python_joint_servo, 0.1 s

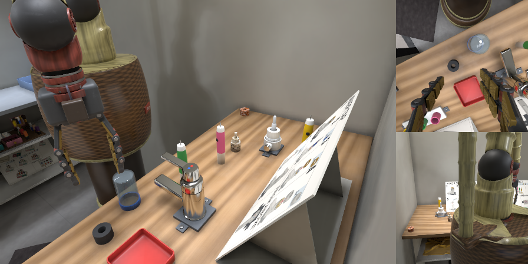R joints 66 20 33 99 1 28 -13, 242 -470 187, 1 1 -100, 81 58 1, 74. Torso joints 417. Base. Camera 515 -840 477, -13 87 -48, 99 11 -6
arm.servo_j([1.154, 0.357, 0.573, 1.720, 0.026, 0.495, -0.229])
arm.gripper.move(0.074)
torso.move(0.417)
base.move(0.000, 0.000, 0.000)

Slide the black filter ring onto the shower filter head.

arm.servo_j([1.194, 0.426, 0.594, 1.675, 0.003, 0.445, -0.249])
